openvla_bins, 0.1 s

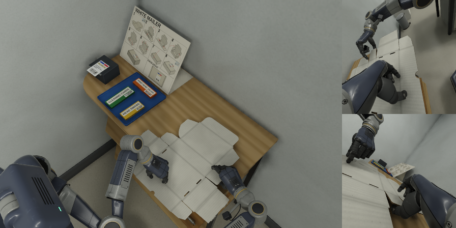R 189 252 1218, -33 -2 94, -36 -92 -15, 25, tips 15 19 124, 15 74 125, 6 44 74, -10 40 66, -22 39 59. L -57 273 1219, -6 55 84, -93 -34 16, 25, tips 15 -20 125, 15 -75 126, 6 -44 74, -10 -40 67, -21 -39 60. Base. Camera 2019, 0 -60 -80

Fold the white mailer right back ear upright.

128 128 128 128 128 128 65 128 128 128 128 128 128 128 128 128 128 128 128 128 128 128 137 119 131 131 140 134 66 128 128 128 128 128 128 128 128 128 128 128 128 128 128 128 128 128 128
